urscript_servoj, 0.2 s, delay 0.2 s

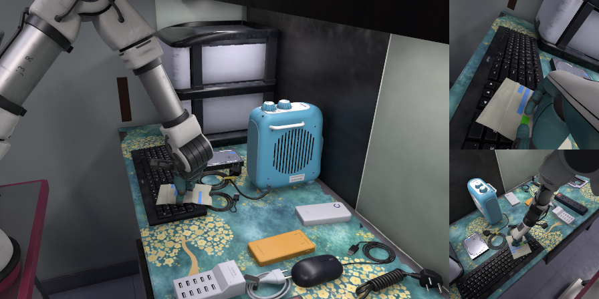R joints -28 38 -22 123 87 50 -135, 707 105 19, -14 7 -99, 29 96 3, 8, tips 17 30 105, 18 63 106, 6 43 73, -10 40 65. Camera 544 -717 567, 30 85 -43, 94 -33 1
servoj([-0.4838, 0.6703, -0.3758, 2.1521, 1.5165, 0.8783, -2.3639])
rq_move(234)
set_thumb([0.017, 0.030, 0.105])
set_index([0.018, 0.063, 0.106])
set_middle([0.006, 0.043, 0.073])
set_ring([-0.010, 0.040, 0.065])

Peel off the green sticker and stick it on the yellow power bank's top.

servoj([-0.4811, 0.6780, -0.3721, 2.1541, 1.5260, 0.8770, -2.3753])
rq_move(225)
set_thumb([0.018, 0.028, 0.107])
set_index([0.017, 0.065, 0.108])
set_middle([0.006, 0.043, 0.075])
set_ring([-0.010, 0.040, 0.066])
